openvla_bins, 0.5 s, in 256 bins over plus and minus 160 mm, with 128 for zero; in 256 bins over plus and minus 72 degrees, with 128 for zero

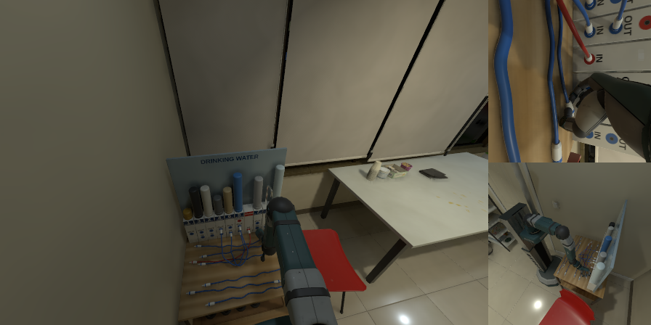R 137 477 1063, 45 40 80, -66 -45 60, 2, tips 17 33 105, 20 57 106, 7 43 71. Camera 1775, 0 -84 -54

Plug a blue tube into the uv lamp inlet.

127 109 114 125 127 121 0 127 125 131 128 131 131 128 128 124
